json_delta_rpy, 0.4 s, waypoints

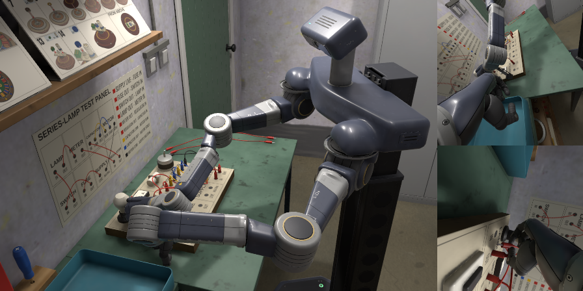R 667 -48 67, 16 -83 -54, 98 18 0, 0, tips 12 36 105, 19 56 108, 6 45 62, -10 43 56, -22 42 51. L 553 259 159, 0 0 -100, 8 100 0, 10, tips 18 -30 106, 18 -65 108, 6 -44 75, -10 -40 66, -21 -39 59. Base. Camera 475 969 874, -8 -86 -50, -99 12 -5

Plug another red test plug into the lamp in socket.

{"right": {"position": {"x": 6.1, "y": 17.4, "z": 2.0}, "rotation": {"roll": 0.3, "pitch": 0.4, "yaw": 0.1}, "grip": 0.01, "thumb": {"thumb_x": 7.3, "thumb_y": 14.2, "thumb_z": -7.1}, "index": {"index_x": 2.7, "index_y": -13.6, "index_z": -9.1}, "middle": {"middle_x": 0.0, "middle_y": 0.0, "middle_z": -0.1}, "ring": {"ring_x": -0.1, "ring_y": -0.2, "ring_z": 0.0}, "little": {"little_x": 0.5, "little_y": -0.4, "little_z": 0.0}}, "left": {"position": {"x": 1.4, "y": 0.1, "z": -0.8}, "rotation": {"roll": 0.0, "pitch": -0.5, "yaw": -0.3}, "thumb": {"thumb_x": -0.3, "thumb_y": 1.0, "thumb_z": 0.1}, "index": {"index_x": 0.0, "index_y": 0.2, "index_z": -0.1}, "middle": {"middle_x": -0.3, "middle_y": 0.5, "middle_z": 0.7}, "ring": {"ring_x": 0.0, "ring_y": 0.0, "ring_z": 0.1}, "little": {"little_x": 0.4, "little_y": -0.5, "little_z": -0.4}}, "base": {"forward": -0.2, "left": -0.1, "turn_left": 0.0}}
